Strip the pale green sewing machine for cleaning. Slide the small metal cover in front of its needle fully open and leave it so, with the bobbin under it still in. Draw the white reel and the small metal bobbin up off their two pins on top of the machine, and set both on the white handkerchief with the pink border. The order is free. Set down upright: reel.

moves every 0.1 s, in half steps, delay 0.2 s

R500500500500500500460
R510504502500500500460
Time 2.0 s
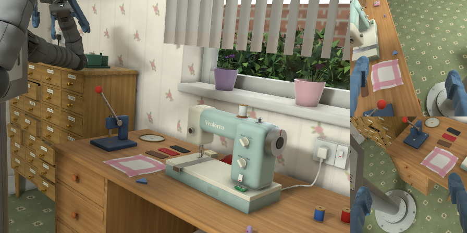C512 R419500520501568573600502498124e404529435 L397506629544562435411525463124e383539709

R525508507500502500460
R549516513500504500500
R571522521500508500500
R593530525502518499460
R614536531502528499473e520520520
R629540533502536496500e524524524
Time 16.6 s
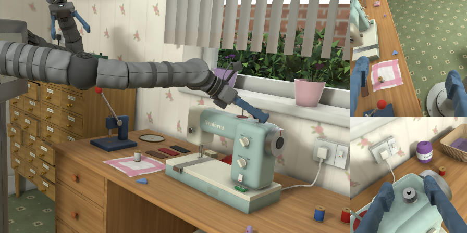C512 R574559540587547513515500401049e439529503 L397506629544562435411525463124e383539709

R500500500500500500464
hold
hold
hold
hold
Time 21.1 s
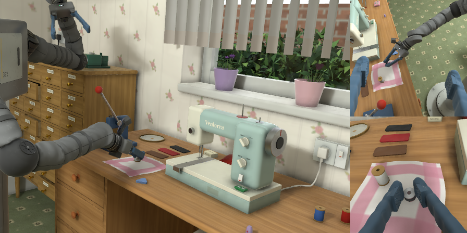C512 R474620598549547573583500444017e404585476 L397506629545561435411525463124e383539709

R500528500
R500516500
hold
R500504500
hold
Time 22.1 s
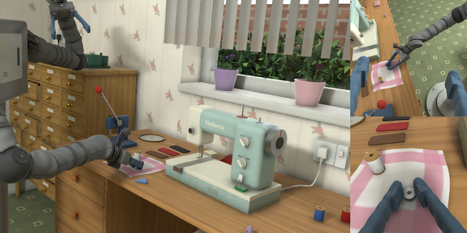C512 R473628598549547573583500444017e399590479 L397506629544561435411525463124e383539709

hold
hold
hold
hold
hold
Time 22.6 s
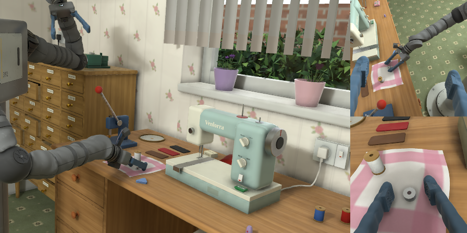C512 R473628598549547573583500444050e399590479 L397506629544561435411525463124e383539709

hold
hold
R499484498500500500510
R499466496
R499440490497502503500
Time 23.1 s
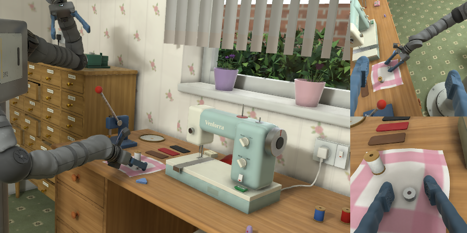C512 R473628598549547573583500444050e399590479 L397506629544561435411525463124e383539709

R506422482494504505500
R524414466486510512500
R545414448477514520500e574424478
R566430430471518525500e588406482
R583448415467520529500
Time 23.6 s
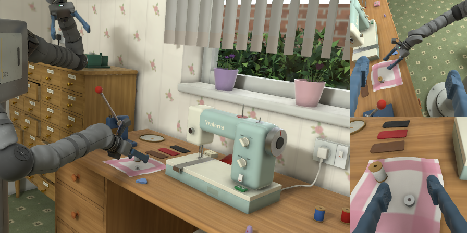C512 R474618596550550571582501442060e402587476 L397506629544561435411525463124e383539709

R592470407467520529500
R599484406467520529500
R603504411467520529500
R601520421468520528500
R589540441476516521500
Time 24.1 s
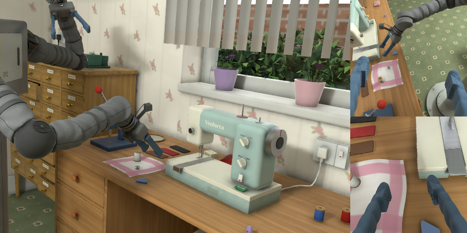C512 R489608580547571552574501432060e418569474 L397506629544562435411525463124e383539709

R575554461483512514500
R554562483
R538560498
R525550505
R514538507
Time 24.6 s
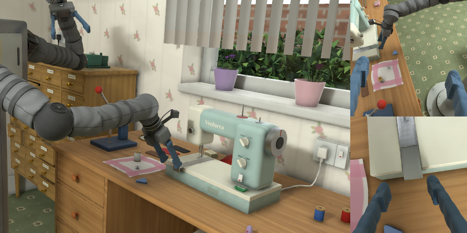C512 R506616569540584536567500425060e426560482 L397506629545562435411525463124e383539709

R507524505
R503514503
hold
hold
hold
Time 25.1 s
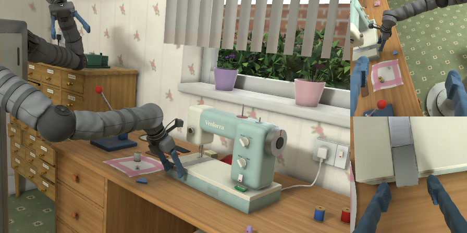C512 R509623570540584536566500425060e426563486 L397506629545562435411525463124e383539709

hold
R500500500500500500467
hold
hold
hold
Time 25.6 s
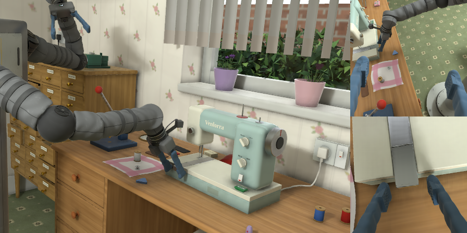C512 R509623570540584536566500425060e426563486 L397506629544561435411525463124e383539709

hold
hold
hold
R500498500500500500492
hold
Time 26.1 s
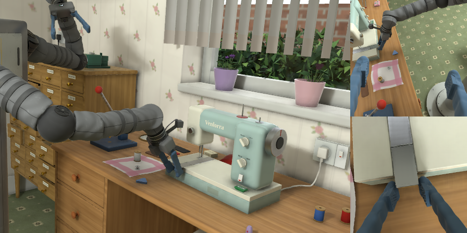C512 R509623570540584535566500425032e426563486 L397506629544562435411525463124e383539709

hold
hold
hold
R501496502
hold
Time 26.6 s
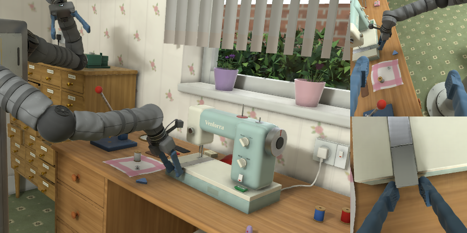C512 R509623570540584535566500425032e426563486 L397506629544561435411525463124e383539709

hold
R492496494
R484496488
R476496478
R471496475
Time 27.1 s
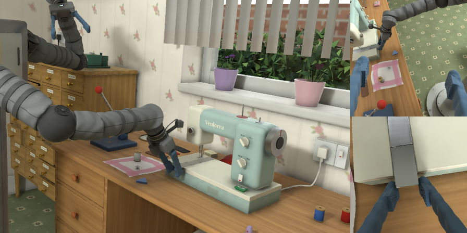C512 R509623570540584535566500425032e426563486 L398506629544562435411525463124e383539709

R471496475
R473496478
R479496481
R483496486
hold
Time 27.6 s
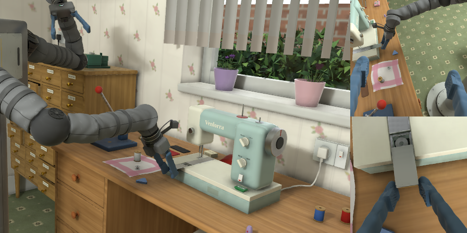C512 R504623566540584535566500425032e423564480 L398506629544561435411525463124e383539709

hold
hold
hold
R500500500
hold
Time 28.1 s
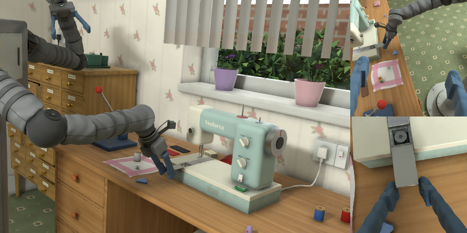C512 R503623564540584535566500425032e422564477 L398506629544562435411525463124e383539709

hold
hold
R500500500500500500528
hold
hold
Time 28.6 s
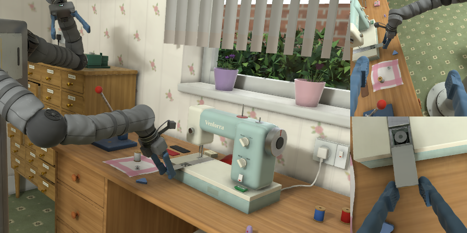C512 R503623564540584535566500425032e422564477 L397506629544562435411525463124e383539709

hold
hold
R499500498
hold
hold
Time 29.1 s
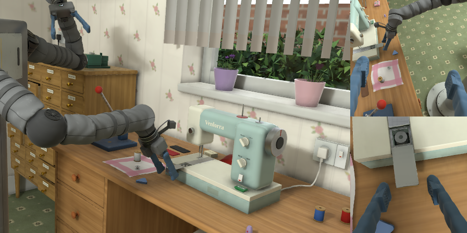C512 R503623564540584535566500425060e422564477 L397506629545561435411525463124e383539709

hold
hold
hold
R500502500
hold
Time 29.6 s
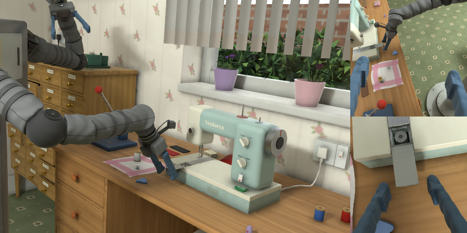C512 R503623564540584535566500425060e422564477 L397506629544562435411525463124e383539709

hold
hold
R495484497
R489466491
R484438485
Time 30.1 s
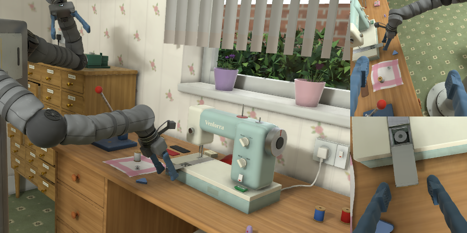C512 R503623564540584535566500425060e422564477 L397506629544561435411525463124e383539709

R479422481
R477412480
R477410480
R480420483
R485436486
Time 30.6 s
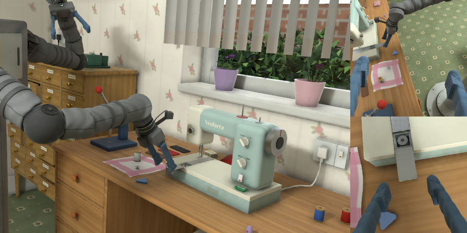C512 R500612562541584535566500425060e423559472 L397506629544561435411525463124e383539709

R489460491
hold
hold
hold
R500498500
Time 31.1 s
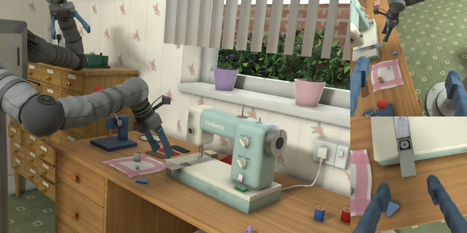C512 R497601559541584535566500425060e423553467 L397506629544561435411525463124e383539709

hold
hold
hold
hold
hold
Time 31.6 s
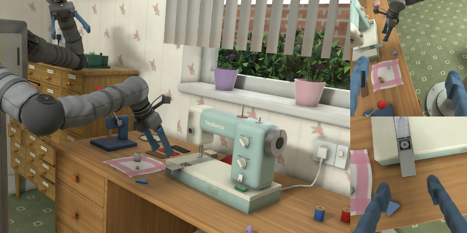C512 R497600559540584535566500425060e423553467 L397506629544561435411525463124e383539709

hold
hold
hold
hold
hold
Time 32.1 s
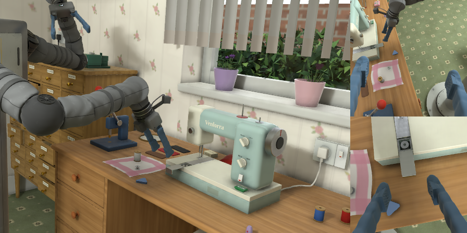C512 R497600559540584535566500425060e423553467 L397506629544561435411525463124e383539709

hold
hold
hold
hold
hold
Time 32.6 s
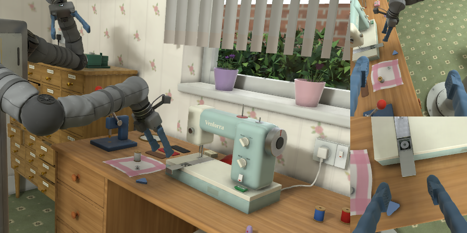C512 R497600559540584535566500425060e423553467 L397506629544562435411525463124e383539709

hold
hold
hold
hold
hold
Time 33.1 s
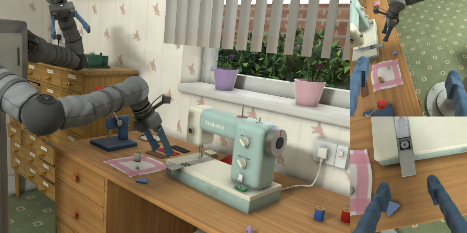C512 R497600559540584535566500425060e423553467 L397506629544562435411525463124e383539709

done
